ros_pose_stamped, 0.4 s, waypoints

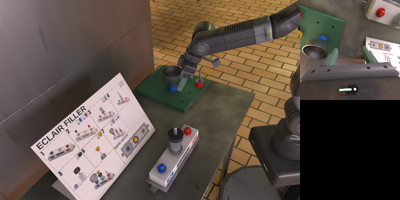R 476 -201 1053, 32 -9 -94, 31 95 1, 71. Camera 625 575 1668, -2 -74 -67, -99 8 -7
pose: {position: {x: 0.4756, y: -0.2015, z: 1.0528}, orientation: {x: 0.154, y: 0.973, z: -0.020, w: 0.169}}
gripper: {position: 0.0706}

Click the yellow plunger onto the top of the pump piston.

pose: {position: {x: 0.4368, y: -0.3511, z: 1.0422}, orientation: {x: 0.309, y: 0.936, z: -0.052, w: 0.160}}
